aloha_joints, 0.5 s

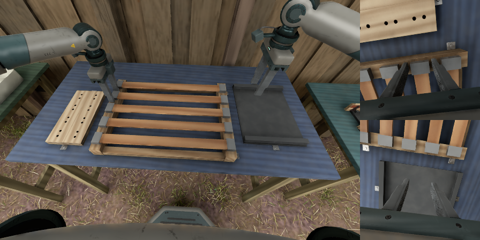R joints 85 46 -77 102 90 -99 -34, 608 -267 156, 0 3 -100, 100 0 0, 54. L joints 88 50 -97 94 -92 82 -46, 637 335 55, 0 1 -100, 100 0 0, 58. Torso joints 666. Base. Head 3 54. Camera 129 4 576, 59 3 -81, 5 -100 0
[1.542, 0.865, -1.688, 1.640, -1.604, 1.436, -0.796, 0.45, 1.488, 0.811, -1.338, 1.785, 1.564, -1.727, -0.599, 0.43, 0.666, 0.000, 0.000, 0.000, 0.052, 0.940]

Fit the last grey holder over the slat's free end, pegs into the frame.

[1.594, 0.905, -1.666, 1.662, -1.568, 1.494, -0.818, 0.45, 1.488, 0.812, -1.337, 1.787, 1.564, -1.727, -0.597, 0.43, 0.666, 0.000, 0.000, 0.000, 0.052, 0.940]
